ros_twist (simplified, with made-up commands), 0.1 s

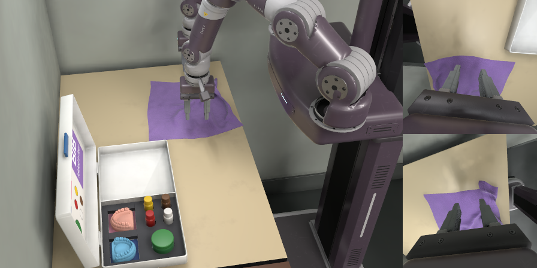R 321 -354 78, 1 0 -100, -100 9 -1, 44. L 346 -108 81, 0 0 -100, 99 -11 0, 44. Base. Camera 530 1082 1088, -12 -73 -67, -99 16 0

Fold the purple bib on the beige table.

right_twist: {linear: {x: 0.000, y: 0.013, z: -0.139}, angular: {x: 0.01, y: 0.01, z: -0.09}}
right_gripper: {position: 0.041}
left_twist: {linear: {x: 0.006, y: -0.015, z: -0.147}, angular: {x: 0.00, y: 0.00, z: 0.00}}
left_gripper: {position: 0.044}
cmd_vel: {linear: {x: 0.000, y: 0.000}, angular: {z: 0.00}}
